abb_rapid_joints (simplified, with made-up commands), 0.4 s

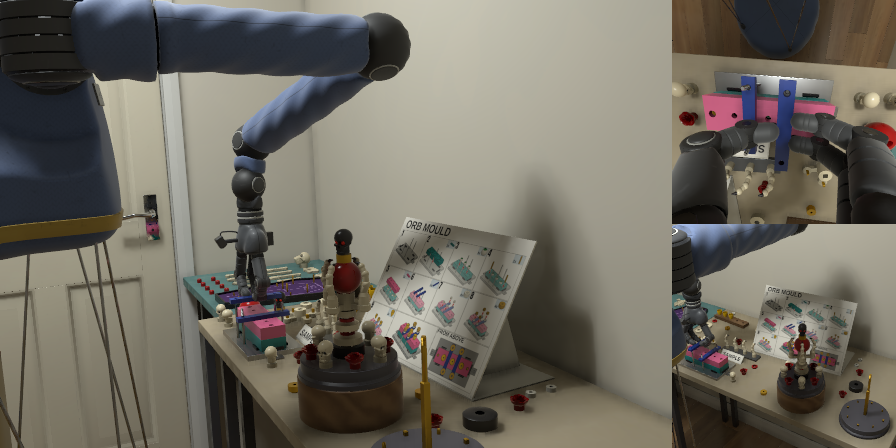R joints 90 3 -116 119 -68 -11 112, 467 107 96, -2 -3 -100, -2 100 -3, 11, tips 0 -17 158, 15 17 159, -15 16 159. Torso joints 837. Base. Camera 53 -1442 505, 37 92 -15, 92 -38 -5
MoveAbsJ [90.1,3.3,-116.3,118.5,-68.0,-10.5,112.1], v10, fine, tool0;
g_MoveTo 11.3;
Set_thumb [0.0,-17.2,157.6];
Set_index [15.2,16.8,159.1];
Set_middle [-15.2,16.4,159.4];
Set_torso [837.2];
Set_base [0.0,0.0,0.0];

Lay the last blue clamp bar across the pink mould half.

MoveAbsJ [89.7,3.3,-116.6,118.2,-67.8,-10.9,111.8], v20, fine, tool0;
g_MoveTo 0.0;
Set_thumb [0.0,1.4,146.1];
Set_index [15.2,1.2,150.6];
Set_middle [-15.2,-0.6,149.4];
